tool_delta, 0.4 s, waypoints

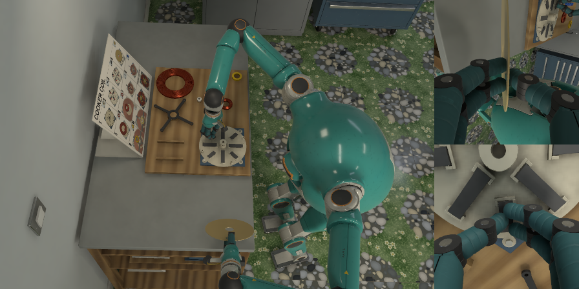R 45 1504 946, 1 100 -1, -74 0 -67, 0, tips 0 -7 144, 12 5 144, -12 9 145. L 103 1376 456, 4 64 77, 3 -77 64, 0, tips 0 7 145, 12 -7 146, -12 -6 146. Base. Camera 1552, 4 86 51, 100 -4 0

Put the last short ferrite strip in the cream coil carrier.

R500500500500500500507t500492501i500508502m500504501 L500500500500500500500t500486492i500508497m500509496 B500500500
